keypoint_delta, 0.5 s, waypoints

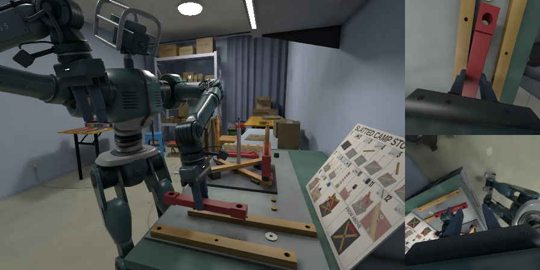R -252 39 453, 8 98 18, -87 -2 49, 43. L -8 302 518, 16 98 -7, -38 0 -93, 31. Base. Camera 375, -1 19 98, 100 3 0

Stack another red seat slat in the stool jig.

R500500500 L605368615491500517484499447 B500500500
